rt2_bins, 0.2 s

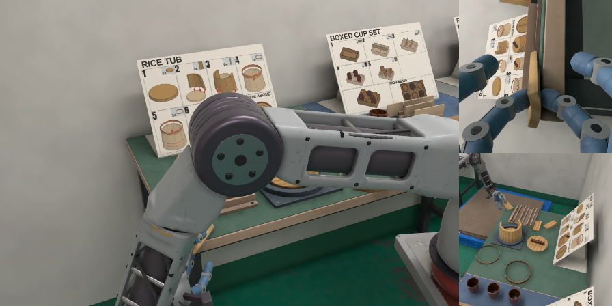R 790 -156 7, -40 -92 0, -10 4 -99, 62, tips 18 -39 146, 18 39 147, -18 10 146, -18 -10 146. Camera 723 543 562, -1 -90 -44, -100 4 -5

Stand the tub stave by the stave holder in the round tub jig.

0 127 128 134 128 128 128 129 128 128 128 128 128 128 128 128 128 128 128 128
